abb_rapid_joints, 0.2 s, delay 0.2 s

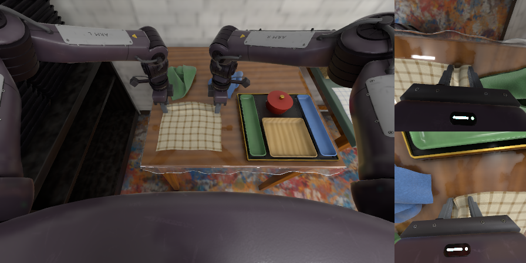R joints 98 15 -115 74 -69 14 60, 554 -86 713, 0 0 -100, -100 1 0, 37. L joints 104 20 -124 79 -63 18 59, 556 138 713, 0 0 -100, 100 -1 0, 37. Torso joints 555. Base. Head 0 60. Camera 121 0 1249, 50 0 -87, 0 -100 0
T_ROB_R: MoveAbsJ [98.1,15.3,-115.3,74.1,-69.4,13.6,60.2], vmax, fine, tool0;
T_ROB_R: g_MoveTo 36.9;
T_ROB_L: MoveAbsJ [103.5,20.2,-124.3,78.9,-63.1,17.7,58.7], vmax, fine, tool0;
T_ROB_L: g_MoveTo 37.0;
Set_torso [554.8];
Set_base [0.0,0.0,0.0];
Set_head [0.0,59.9];

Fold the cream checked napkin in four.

T_ROB_R: MoveAbsJ [97.8,15.2,-115.4,73.9,-69.2,13.5,60.2], vmax, fine, tool0;
T_ROB_R: g_MoveTo 28.1;
T_ROB_L: MoveAbsJ [103.2,20.3,-124.4,78.9,-62.9,17.4,58.7], vmax, fine, tool0;
T_ROB_L: g_MoveTo 29.6;
